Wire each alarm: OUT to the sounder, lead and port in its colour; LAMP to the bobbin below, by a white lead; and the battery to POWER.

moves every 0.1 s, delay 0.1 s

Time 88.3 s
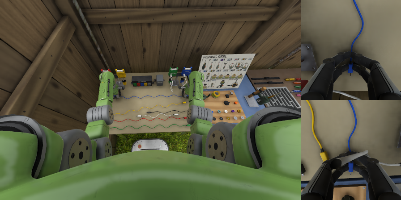C563 R576698360499600500502500600000t519495647i518505647m482510646r482489646e558619287 L426698360500600501500501400000t518504646i518495647m482489646r482510645e440615286

R500483499501499500500 L500483499
R500476499502495500500e499498495 L502473499500502500500
R500472499503490500500e499500494 L505464498500504500500
R499474500504484501500 L508455498500506500500e503489496
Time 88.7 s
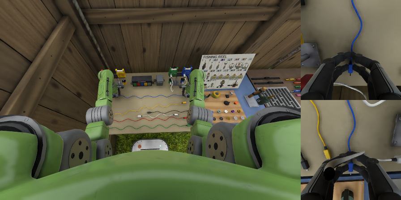C563 R576691360500600502497498600000t519495647i518505647m482510646r482489646e557619284 L427690360500600501498501400000t518504646i518495647m482489646r482510645e441612284

R499479499505479501500 L511451498500508500500
R500480500506475502500 L518450499500514500500
R501480500507474502500 L525456499499519500500
R502481500506474503500 L530474499499524500500
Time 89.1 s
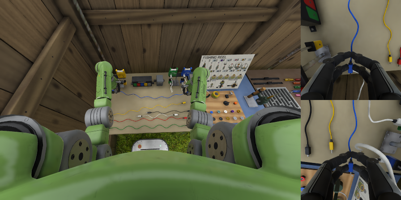C563 R576682361496599509465490593000t519495647i518505647m482510646r482489646e557619280 L433670360500600502482502402000t518504646i518495647m482489646r482510645e444607282

R502481501506474504500 L533494499499527500500
R502481502505474505500 L534509500499528500500
R502481502505474505500 L533517500500528500500
R502482502505474505500 L532520500500528500500
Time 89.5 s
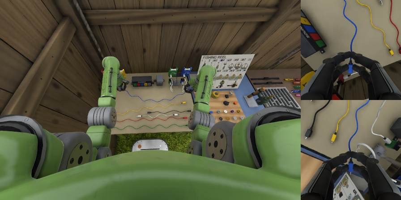C563 R576674362485598514433479572000t519495647i518504647m482510646r482489646e560618280 L447669360500600501445500416000t518504646i518495647m482489646r482510645e449609282

R503481502504474505500 L532520500500528500500
R503481502503474506500 L531520500500528500500
R503481503503474506500 L531520500501528499500
R503483504502474506500 L532520502501527499500
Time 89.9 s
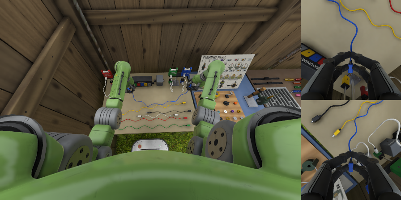C563 R577666363472595512413469540000t519496647i518504647m482510646r482489646e565613286 L461678360499600501416500446000t518504646i518495647m482489646r482510645e453613283

R503484505501475506500 L532520502500527500500
R503487505501477506500 L530518502500525500500
R502493505500479506500 L528516502501522500500
R500499504500484505500 L524513501501517500500
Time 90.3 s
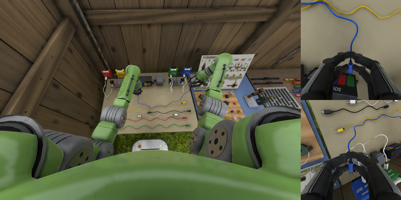C563 R578661365461592501408461506000t519497646i518505647m482510646r482489646e570606295 L474686361500600501402500482000t518504646i518495647m482489646r482510645e458616286

R500503503500489503500 L519509501501511499500
R499503500 L511504500501506499500
hold
hold
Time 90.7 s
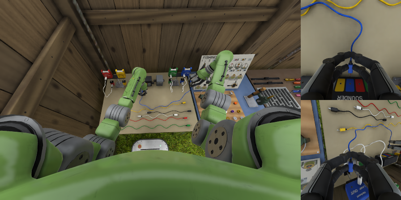C563 R578662366457590495410457494000t519497646i518505647m482510646r482488646e572604299 L481690362500600502400500497000t518504646i518495647m482489646r482510645e460616287

hold
hold
hold
hold
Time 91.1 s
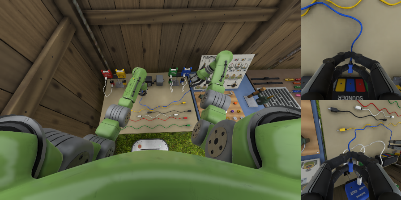C563 R579662366457590495410457494000t519497646i518505647m482510646r482488646e572604299 L481690362500600502400500496000t518504646i518495647m482489646r482510645e460616287

B507500500
B515501499
R499500501 B519501498
R499502503500499500500 B513501499
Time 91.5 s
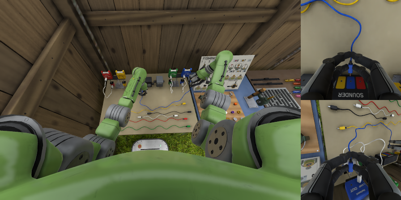C563 R578662367457590496410457494000t519497646i518505647m482510646r482488646e572604301 L481690363500600502400500496000t518504646i518495647m482489646r482510645e460616289

R499500501
L499497495500500500500
L500495492
hold
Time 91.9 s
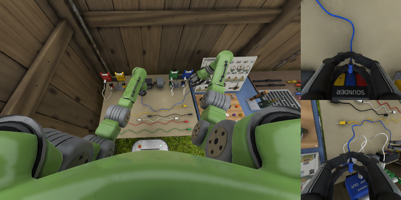C563 R579662365457590495410457493000t519497646i518505647m482510646r482488646e572604298 L481690361500600501400500496000t518504646i518495647m482489646r482510645e460616286

hold
hold
hold
hold
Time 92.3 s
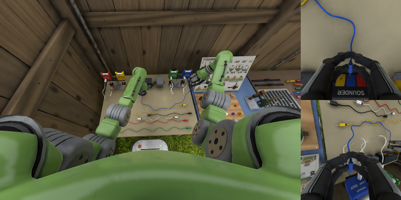C563 R579662366457590495410457493000t519497646i518505647m482510646r482488646e572604299 L481690362500600501400500496000t518504646i518495647m482489646r482510645e460616287

hold
R499497496
hold
hold
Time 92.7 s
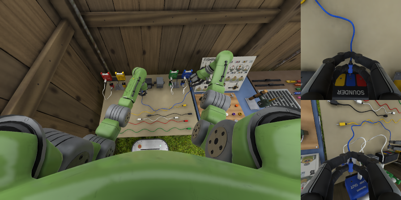C563 R579662366457590496410457493000t519497646i518505647m482510646r482488646e572604299 L481690362500600502400500496000t518504646i518495647m482489646r482510645e460616287

hold
hold
R499499500
R498498500 L499499499
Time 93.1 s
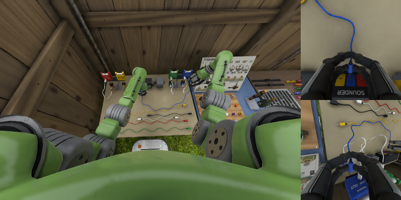C563 R579662366457590495410457493000t519497646i518505647m482510646r482488646e572604299 L481690362500600501400500496000t518504646i518495647m482489646r482510645e460616287

R498498502
R498499503
R497499504500499500500
R497499504
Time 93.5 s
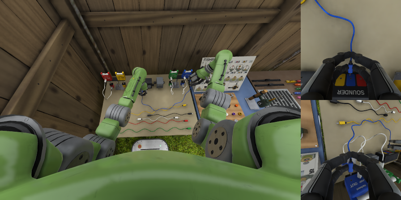C563 R578662368457590495410457493000t519497646i518505647m482510646r482488646e572604301 L481690362500600501400500496000t518504646i518495647m482489646r482510645e460616287

R498498504
R498499503
R498499503
R498499503
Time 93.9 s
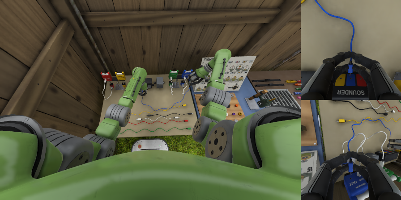C563 R578662370457590495410457492000t519497646i518505647m482510646r482488646e572603302 L481690362500600501400500496000t518504646i518495647m482489646r482510645e460616287

R498499503
R499498504
R499499503
R499499503
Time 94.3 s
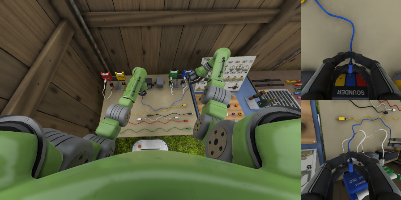C563 R577662372457590495410457492000t519497646i518505647m482510646r482488646e573602304 L481690362500600501400500496000t518504646i518495647m482489646r482510645e460616287

R499498503
R498499503
R498498503
R498498504
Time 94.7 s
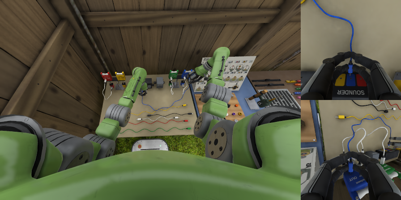C563 R577662374457590495410457493000t519497646i518505647m482510646r482488646e573601306 L481690362500600501400500496000t518504646i518495647m482489646r482510645e460616287

R498497505
R498496506
R497496507
R497496507
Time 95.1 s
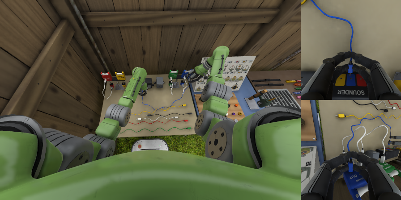C563 R577662376457590494410457493000t519497646i518505647m482510646r482488646e573600309 L481690363500600501400500496000t518504646i518495647m482489646r482510645e460616288

R497495508
R497494509
R497494510
R497495510r500551455
